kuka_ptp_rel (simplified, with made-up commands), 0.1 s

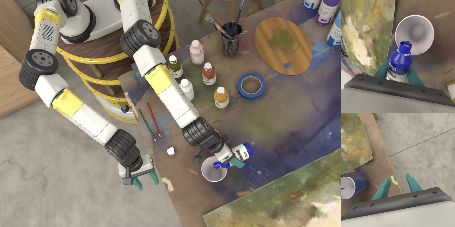R joints 17 59 43 66 -59 55 -138, 830 -118 164, 34 2 -94, -14 -99 -7, 52. L joints -19 72 -47 44 14 53 97, 878 204 143, 31 37 -88, -94 -4 -35, 53. Camera 1140 37 1517, -36 2 -93, 40 91 -14

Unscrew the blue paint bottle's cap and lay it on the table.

L: PTP_REL {A1 0.42, A2 0.34, A3 0.06, A4 -1.10, A5 -0.06, A6 0.95, A7 -0.05}
L: GRIP(48.5)
